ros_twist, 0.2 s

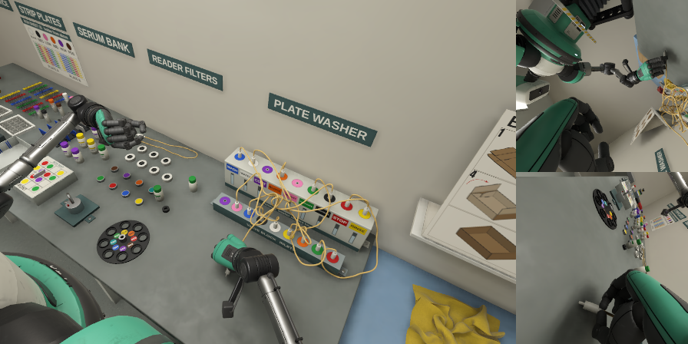R 397 -90 16, 37 1 -93, 1 100 2, 0, tips 18 37 106, 19 52 108, 7 44 65, -10 41 58, -21 41 53. L 465 224 276, 54 -84 10, 84 54 0, 6, tips 17 -32 106, 18 -62 108, 6 -44 74, -10 -40 66, -21 -39 59. Base. Camera 77 -306 754, 63 32 -70, 51 -86 7

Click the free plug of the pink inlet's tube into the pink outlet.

right_twist: {linear: {x: 0.000, y: 0.000, z: 0.002}, angular: {x: 0.00, y: 0.00, z: 0.00}}
right_gripper: {position: 0.000}
right_thumb: {thumb_x: 0.000, thumb_y: 0.008, thumb_z: -0.002}
right_index: {index_x: 0.000, index_y: 0.000, index_z: 0.000}
right_middle: {middle_x: 0.000, middle_y: 0.003, middle_z: -0.005}
right_ring: {ring_x: 0.000, ring_y: 0.000, ring_z: 0.000}
right_little: {little_x: -0.001, little_y: 0.002, little_z: -0.006}
left_twist: {linear: {x: 0.000, y: 0.000, z: 0.000}, angular: {x: 0.00, y: 0.00, z: 0.00}}
left_gripper: {position: 0.006}
left_thumb: {thumb_x: 0.000, thumb_y: 0.000, thumb_z: 0.000}
left_index: {index_x: 0.000, index_y: 0.000, index_z: 0.000}
left_middle: {middle_x: 0.000, middle_y: 0.000, middle_z: 0.000}
left_ring: {ring_x: 0.000, ring_y: 0.000, ring_z: 0.000}
left_little: {little_x: 0.000, little_y: 0.000, little_z: 0.000}
cmd_vel: {linear: {x: 0.000, y: 0.000}, angular: {z: 0.00}}
